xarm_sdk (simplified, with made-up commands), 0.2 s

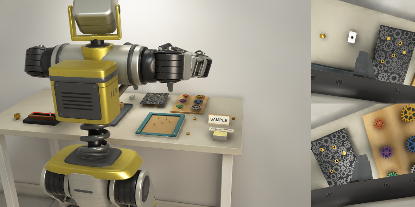R 618 -96 877, 28 -2 -96, -8 -100 0, 0. L 612 83 880, 29 1 -96, 3 -100 0, 0. Base. Camera -914 -451 1387, 90 26 -35, 26 -96 -3
right.set_servo_cartesian([617.6, -95.7, 877.0, 180.0, -16.3, -4.3])
right.set_gripper_position(0)
left.set_servo_cartesian([612.2, 82.6, 880.0, 180.0, -17.1, 1.5])
left.set_gripper_position(0)
base.move(0.0, 0.0, 0.0)

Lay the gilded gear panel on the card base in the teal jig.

right.set_servo_cartesian([623.2, -90.3, 858.0, 179.9, -16.8, 0.7])
right.set_gripper_position(1)
left.set_servo_cartesian([620.7, 63.9, 856.0, 180.0, -17.1, 1.0])
left.set_gripper_position(3)
